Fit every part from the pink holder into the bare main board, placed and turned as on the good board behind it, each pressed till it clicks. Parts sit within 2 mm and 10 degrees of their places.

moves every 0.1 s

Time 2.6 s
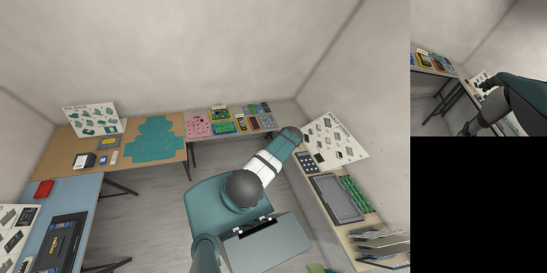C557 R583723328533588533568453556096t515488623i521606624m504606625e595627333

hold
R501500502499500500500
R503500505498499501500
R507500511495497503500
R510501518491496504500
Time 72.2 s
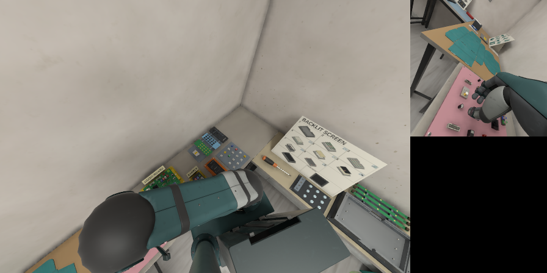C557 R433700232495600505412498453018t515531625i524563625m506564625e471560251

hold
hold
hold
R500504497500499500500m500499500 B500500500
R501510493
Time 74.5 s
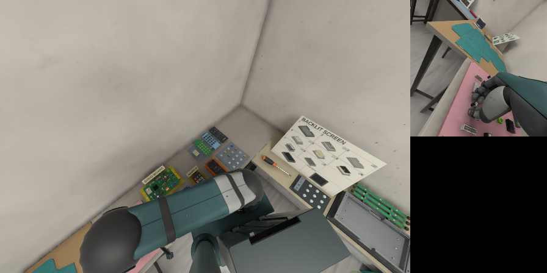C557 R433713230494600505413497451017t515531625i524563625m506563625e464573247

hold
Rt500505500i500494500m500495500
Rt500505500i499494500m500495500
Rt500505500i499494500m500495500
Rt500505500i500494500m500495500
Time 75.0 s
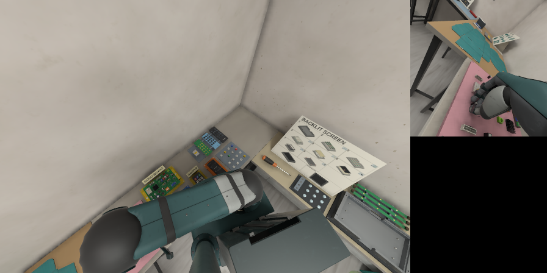C557 R433713230494600505413497451005t515537625i524556626m506557625e464573247

Rt500502499i500498499m500500499
Rt500506498i499497499m500498499
Rt501508497i499498498m500498498
Ri499497499m500496499
hold
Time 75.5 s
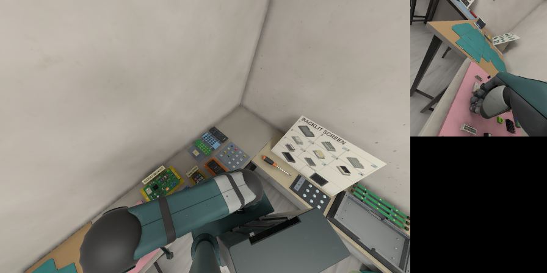C557 R433713230494600505413497451001t515539624i524554625m507556625e464573247

Ri499496499
Rt500506498
R500499500
R500497500
R501496500
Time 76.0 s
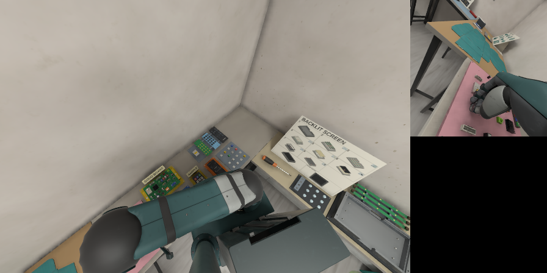C557 R433712230494600505413497451001t516538624i524554626m507555625e464573247

R501493500
R500489500
R499483500
R499477501
R494476503500501500500
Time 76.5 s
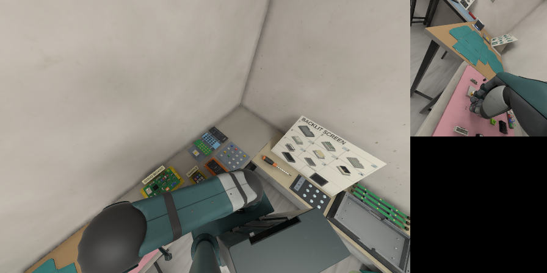C557 R432705230494600505413497451001t516538624i524554626m507555625e468566249

R488480506500503500500
R478488511500505500500
R469495517500506500500
R462499523500508500500
R456499529500510500500
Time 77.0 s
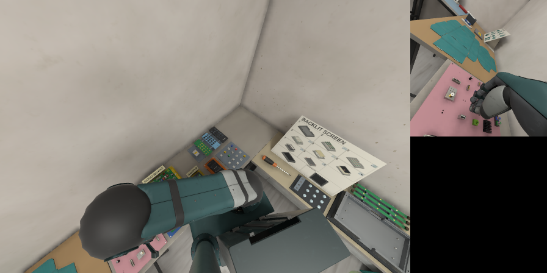C557 R422700235495600505409497458001t516538624i524554626m507555625e468562256

R453499534500510500500
R452500539500510500500
R454500542500510500500
R458499543500510501500
R464499541500509501500
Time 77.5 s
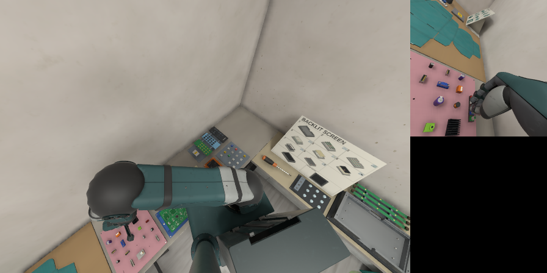C557 R396699256496600506402498478001t516538624i524554626m507555625e462567268

R471499535500507501500
R479500527500505500500
R487500519500503500500
R494500511500502501500
R498499505
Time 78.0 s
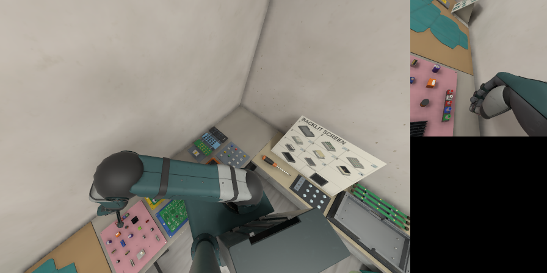C557 R385699268496600507401497487001t516538624i524554626m507555625e459571274

hold
hold
Rm499496498
R500500500 B499500499
B494500495
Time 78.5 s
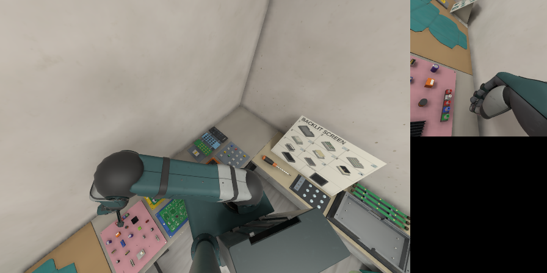C557 R385699269496600507401497487001t516539624i524554626m506555625e459571274

B487500490
B479500485
B473500480
R501500500 B467501475
R500500501 B460501470
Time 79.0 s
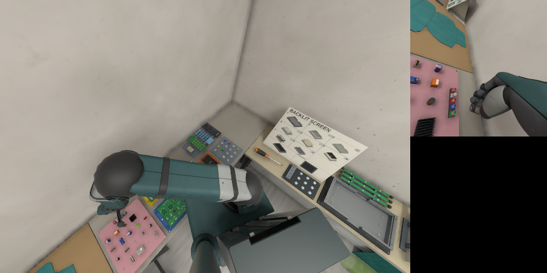C557 R385699269496600507401497487001t516539624i524553626m506555625e458571275

B454501467
B449502463
B444502457
B439502455
R501500500 B436503453
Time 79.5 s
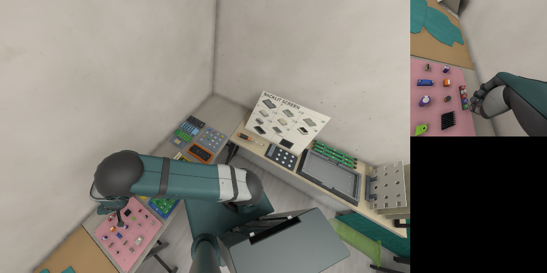C557 R385699269496600507401497487001t516539624i524553626m506555625e459571274

B433503449
B430503448
B428504446
B426504444
B426504445
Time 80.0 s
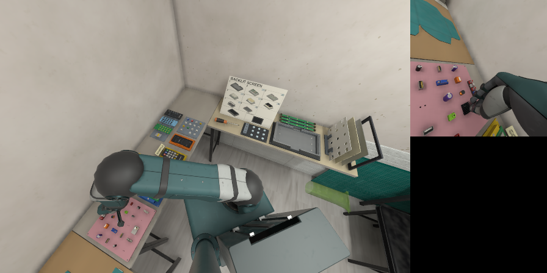C557 R385699269496600507401497487001t516539624i524553626m506555625e457571277

B426504446
B427504446
B428504447
B430504448
B432503451
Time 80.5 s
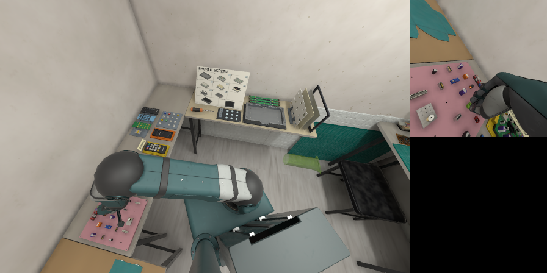C557 R385699269496600507401497487001t516539624i524553626m506555625e457571277

B436503454
B440503455
Rt499506499 B445503458
B450502464
B455502468
